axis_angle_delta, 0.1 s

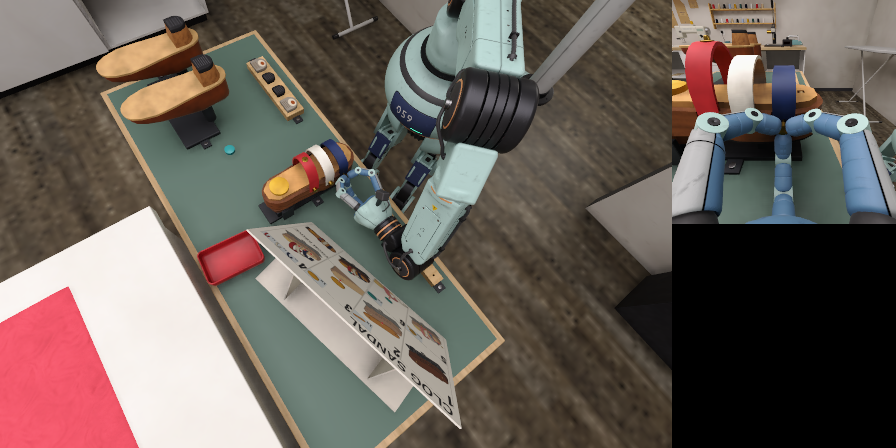R 381 -4 82, -23 -97 0, -84 20 -50, 7, tips 0 -12 132, 9 6 132, -11 5 132. Base. Camera 708 186 746, -31 -18 -94, -65 75 7

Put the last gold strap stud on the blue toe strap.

position: -0.1 -0.3 0.0; gripper: 0.0; thumb: 0.0 0.5 -0.3; index: -0.6 -0.4 -0.5; middle: 0.7 -0.4 -0.5
base: 0.0 0.0 0.0
